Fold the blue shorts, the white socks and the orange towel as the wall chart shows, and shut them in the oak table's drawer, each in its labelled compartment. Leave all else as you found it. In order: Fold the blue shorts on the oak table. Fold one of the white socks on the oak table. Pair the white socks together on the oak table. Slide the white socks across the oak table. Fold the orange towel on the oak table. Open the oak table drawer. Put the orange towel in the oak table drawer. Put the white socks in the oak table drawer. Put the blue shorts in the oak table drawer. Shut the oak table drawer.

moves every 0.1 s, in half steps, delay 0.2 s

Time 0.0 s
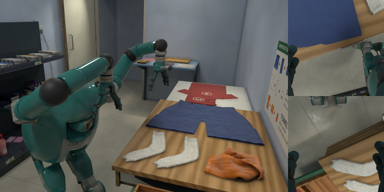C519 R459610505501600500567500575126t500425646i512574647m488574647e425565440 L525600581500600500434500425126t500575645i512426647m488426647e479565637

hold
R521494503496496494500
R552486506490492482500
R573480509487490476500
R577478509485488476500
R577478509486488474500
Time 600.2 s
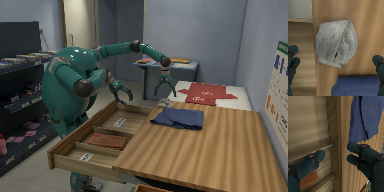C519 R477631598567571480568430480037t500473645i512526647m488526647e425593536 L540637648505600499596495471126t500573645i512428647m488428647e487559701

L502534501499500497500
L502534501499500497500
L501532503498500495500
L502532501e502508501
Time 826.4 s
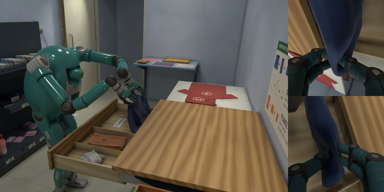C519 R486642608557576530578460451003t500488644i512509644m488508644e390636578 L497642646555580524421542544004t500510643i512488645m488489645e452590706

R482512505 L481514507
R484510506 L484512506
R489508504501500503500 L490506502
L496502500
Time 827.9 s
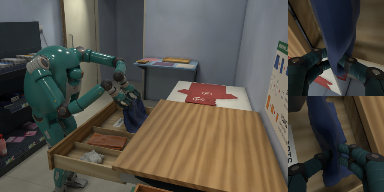C519 R477649610556577532579462453003t500488644i512509644m488508644e383642578 L489649649554580525420540544004t500510643i512488645m488489645e452594709

R477522507501500503500 L479522508
R477524507501500503500 L477522507501498503500
R477522507501498503500 L477522507
R477522507 L478522505501498503500
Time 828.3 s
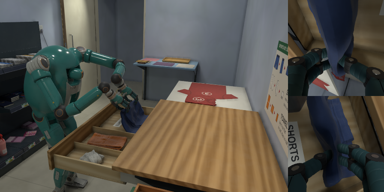C519 R473654612554577532580463453003t500488644i512509644m488508644e378646578 L484654650552581526419538544004t500510643i512488645m488489645e451597710

R478522505501498503500 L480522506
R480522506 L479522508
R480520506499498502500 L481520507501498503500
R482518505501498503500 L482520505
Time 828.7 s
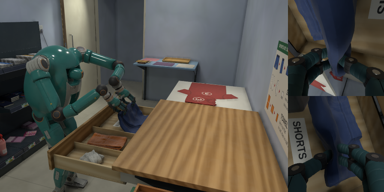C519 R468659613553578534581465453003t500488644i512509644m488508644e373649579 L479659652551582527418537543004t500510643i512488645m488490645e450600711

R485518504501498503500 L482518505500498504500
R485518504501498503500 L484518506
R484518506 L484518506501498503500
R482518505501498503500 L484518506
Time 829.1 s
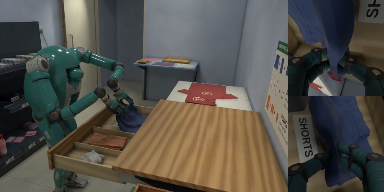C519 R464663614551579534582466454003t500488644i512509644m488508644e370651579 L475663653549583527417535543004t500510643i512488645m488490645e450603711

R482518505 L485518504501500503500
R485518504500498504500 L485518504501500503500e497504501
R484520506 L482518505501498503500
R484518506 L482516505501498503500
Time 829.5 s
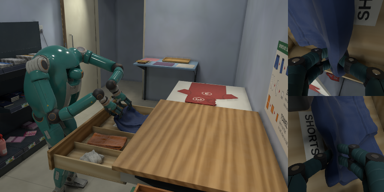C519 R460667615550579535583468455003t500488644i512509644m488508644e366652579 L472667654547583528416533542004t500510643i512488645m488490645e449606712

R485518504 L485518504
R488514503501498503500 L488516503
R489512504 L489514504499498502500
R488514503 L489514504
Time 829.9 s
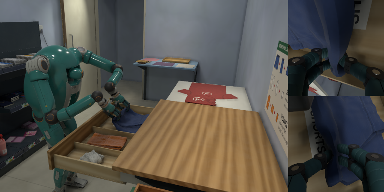C519 R457671617548580536584469455003t500488644i512509644m488508644e363654580 L469671655546584529415532542004t500510643i512488645m488490645e448608712

R488514503 L489514504
R489514504 L488514503
R490514502 L488514503501500503500
R490514502 L490514502
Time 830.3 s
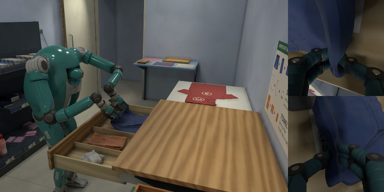C519 R455674617547580536585470456003t500488644i512509644m488508644e360655580 L466674656545584529415532541004t500510643i512488645m488490645e447610712

R493508501 L495508502
hold
hold
R500500500
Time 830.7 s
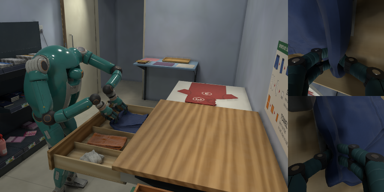C519 R453676618547580536585470456003t500488644i512509644m488508644e357656581 L465676656544585530414531541004t500510643i512488645m488490645e447612712

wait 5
Rt500518491i500490496m500491496 Lt500484492i500512495m500512495
R500500500501498503500t500499498i500506501m500507501 Lt500502499i500496500m500496500
Rt500478501i500525503m500525503 Lt500524502i500478502m500476502
Rt500471502i500526503m500529503 L502500501t500529502i500472501m500471501
Rt500473501i500526501m500526501 Lt500528501i500476500m500475500
R500498500t500486500i500514500m500514500 Lt500514500i500487500m500487500
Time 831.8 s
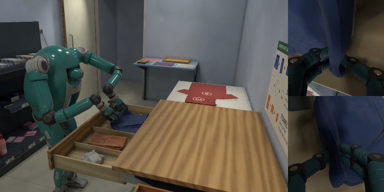C519 R453676618546581537585471456016t500483644i512516646m488516645e358656580 L465676656544585530414530541017t500516644i512482646m488483646e447612713

Rt500495500 Lt500505500i500495500m500495500
L500500500501498503500
hold
Rt500501500 L500498500
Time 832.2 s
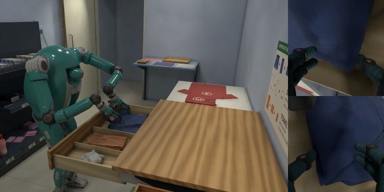C519 R453676618546581537585471457066t500457646i512540647m488540647e358655580 L465676656544585530414530541066t500542645i512459647m488459647e447612713

R500500500501500503500
hold
hold
R500500500500498500500
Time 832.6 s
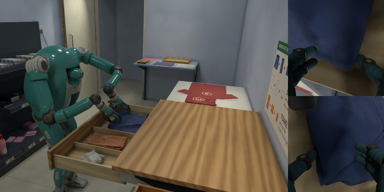C519 R453676618545581537586472456066t500458646i512541647m488541647e359655580 L465676656543585530413529541066t500542645i512459647m488459647e447611712

hold
hold
L500498500501500503500
hold
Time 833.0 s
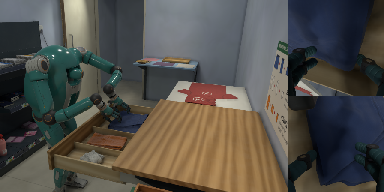C519 R453676618545581538586472457066t500458646i512541647m488541647e359655580 L465676656543585530413529541066t500542645i512459647m488459647e447611712

R502498501499500502500
L501500498500498500500
hold
R500500500502500501500
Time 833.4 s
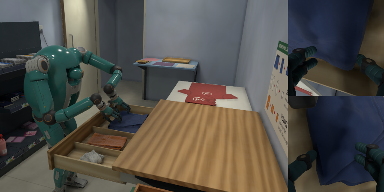C519 R453676618544581538586473457066t500458646i512541647m488541647e359655580 L465676656542585531413528541066t500542645i512459647m488459647e447611712

hold
hold
R496500500501498503500 L496498500500498504500
R493498501502496505500 L492498503501498507500
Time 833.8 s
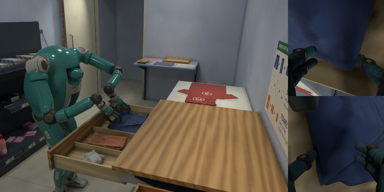C519 R453676618544581538586474457066t500458646i512541647m488541647e360655580 L465676656542585531413528540066t500542645i512459647m488459647e447611712

R493496501501494507500 L492498503503496508500e504490495
R493496501501494507500 L492496503503496508500
R495492502 L496490500e507480494
R496488500501500503500 L497486501e508476497
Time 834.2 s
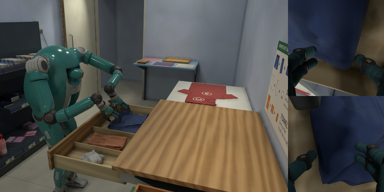C519 R452676618540582540588477459066t500458646i512541647m488541647e361654579 L463675657538587533411524539066t500542645i512459647m488459647e447611712

R497484501 L497484501e510476498
R497484501 L497484501e508478497
R497482501 L497482501e508478497
R500478500 L497480501e508474497
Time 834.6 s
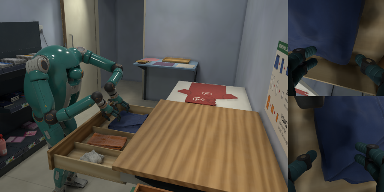C519 R451673618538583541589479460066t500458646i512541647m488541647e362654579 L462673657536587533410522538066t500542645i512459647m488459647e449606711

R500476500499500497500 L499478502501500498500e510466498
R502468501498502495500 L503466499500502496500e510456498
R503464499498504495500 L503462499498502495500e509460500
R503464499498504495500 L503464499496504494500e508460501
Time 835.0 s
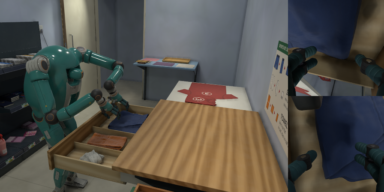C519 R451669618538583541589478460066t500458646i512541647m488541647e363653578 L462669657536587534411523538066t500542645i512459647m488459647e451600710

R503466499499504493500 L503466499498504495500e509456500
R504462500497504492500 L504462500499504493500e506458501
R508456497497506492500 L508456497498504490500
R515444496496508489500 L515446496494504489500
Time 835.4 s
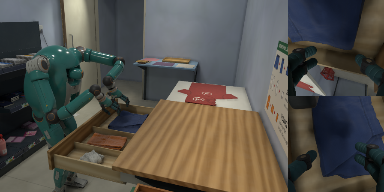C519 R452661618544581538587474458066t500458646i512541647m488541647e365652578 L463660657541586531413528540066t500542645i512459647m488459647e452591711

R517444497497508488500 L517442497492506488500e504456511
R517444497497508488500 L517442497494506489500e504440506
R515444496497508488500 L518442495495506487500e502442505
R518442495497508488500 L516444494494506489500e500456511
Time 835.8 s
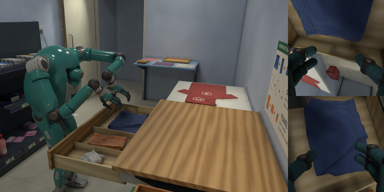C519 R454650617552579534582466454066t500458646i512541647m488541647e369650577 L466650656549583526417536542066t500542645i512459647m488459647e453583712

R518442495497508488500 L515442496494506489500
R517446497496506489500 L515446496494506489500
R510468498497504492500 L510468498497504492500
hold
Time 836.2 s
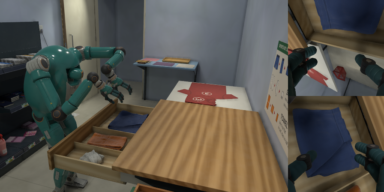C519 R458639616559575529577459451066t500458646i512541647m488541647e375647577 L469639655557580521422544544066t500542645i512459647m488459647e453572714

hold
hold
B499500500
R500500500 B491503500
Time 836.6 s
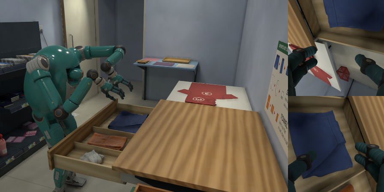C519 R460633616564572527573454449066t500458646i512541647m488541647e377646577 L471633654561577518425548545066t500542645i512459647m488459647e453570715

L500500500 B476508500
B462512500
B456514501
B459513501
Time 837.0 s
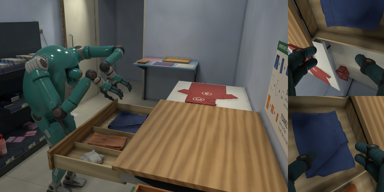C519 R457634618563573527574455449066t500458646i512541647m488541647e374645580 L469634656560578519425548545066t500542645i512459647m488459647e450570718

B472509500
B489503500
hold
hold
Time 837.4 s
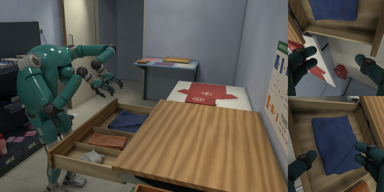C519 R440633629564572526573454450066t500458646i512541647m488541647e359646589 L451632668561577518425549545066t500542645i512459647m488459647e435570728

hold
hold
hold
hold
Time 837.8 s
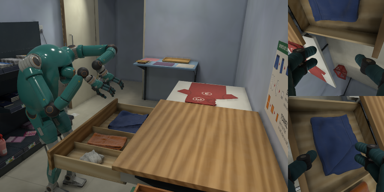C519 R442633628563572527573454450066t500458646i512541647m488541647e359646589 L453633667561577518425548545066t500542645i512459647m488459647e435570728

R499502497501502498500t500501500i500499500m500499500
R490510489503512493500t500505500i500495500m500495500
R479520478506522487500
R474526471505526485500t500505500i500495500m500495500
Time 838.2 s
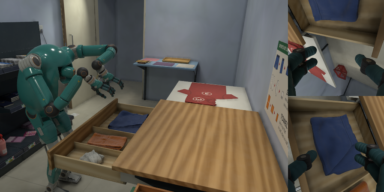C519 R441633628565572526572454448065t500458646i512540647m488540647e359646589 L453633667561577518425548545066t500542645i512459647m488459647e435570728

R473526468506528483500t500505500i500495500m500495500
R475528469507528484500t500505500i500495500m500495500
R474528471507528485500t500505500i500495500m500495500
R474526471505526485500t500505500i500494500m500495500
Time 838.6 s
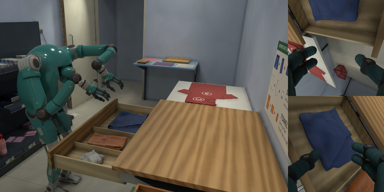C519 R436639621577562515555449433052t500465646i512534647m488534647e345653591 L453633667561577518425548545066t500542645i512459647m488459647e435570728

R474526471506526483500t500506500i500494500m500494500
R476526471506528483500t500506500i500494500m500494500
R476526470507528484500t500506500i500494500m500494500
R476526470507528484500t500506500i500494500m500494500
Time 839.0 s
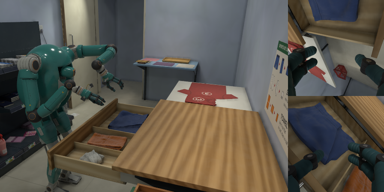C519 R431644614585552502534447422039t500471646i512527647m488528647e327660596 L453633667561577518425548545066t500542645i512459647m488459647e435570728

R476526471507528484500t500506500i500494500m500494500
R472520479511524485500t500506500i500494500m500494500
R472514485520518485500t500506500i500494500m500494500
R471512487523516484500t500506500i500494500m500494500e443496542
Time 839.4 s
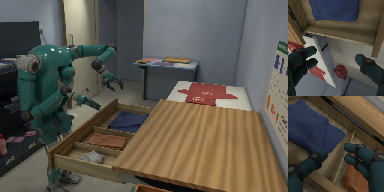C519 R426649608590542487511449415025t500479646i512520647m488521647e311663607 L453633667561577518425548545066t500542645i512459647m488459647e435570728

R470512489524518485500t500506500i500494500m500494500e446492546
R470512489524518487500t500506500i500494500m500494500
R472510489523518484500t500506500i500494500m500494500
R472514489524518485500t500506500i500494500m500494500
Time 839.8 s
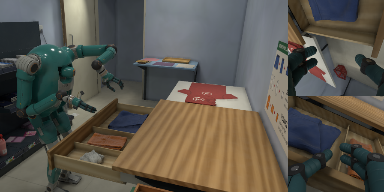C519 R419652605592535481495464407010t500486646i512513647m488514647e299662617 L453633667561577518425548545066t500542645i512459647m488459647e435570728

R472512489524516485500t500506500i500494500m500494500
R472512489523516484500t500503499i500497499m500497499
R472514489522516486500t500510495i500491496m500491496e468482542
R482520492517512492500t500518490i500485493m500485493e478488521
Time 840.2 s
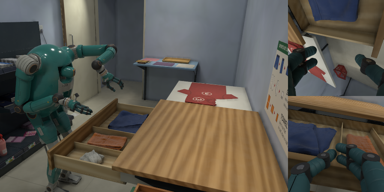C519 R413654603593528476480483404000t500493646i512507647m488507647e290659629 L453633667561577518425548545066t500542645i512459647m488459647e435570728

R492528494510504498500t500523486i500481490m500481490e489494506
R498532495505502498500t500516491i500487494m500487494e493498501
R498532495504502500500t500509496i500493497m500493497e494498499
R496530494506502501500t500502499i500498499m500499499e494498499
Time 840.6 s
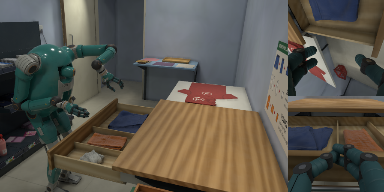C519 R410659601592526472473494404000t500499643i512502645m488502645e284656634 L453633667561577518425548545066t500542645i512459647m488459647e435570728

R496530494t500498500i500501500m500501500e496498500
R496534494504502500500t500499500
R496530494504502500500
R497518497504500500500
